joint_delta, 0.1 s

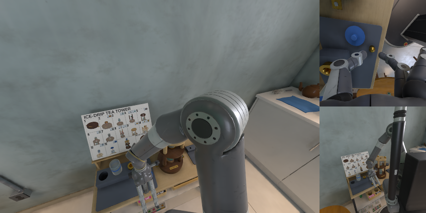R joints -22 20 31 133 -27 39 -154, 287 290 67, -5 -3 -100, -86 -51 5, 33, tips 0 -29 176, 30 125 157, 0 27 178, -30 125 157. Torso joints 645. Base. Camera 27 167 811, 81 9 -58, 12 -99 0

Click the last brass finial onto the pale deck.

R497506496501496493506499t500500500i500500499m500500500 B500500500
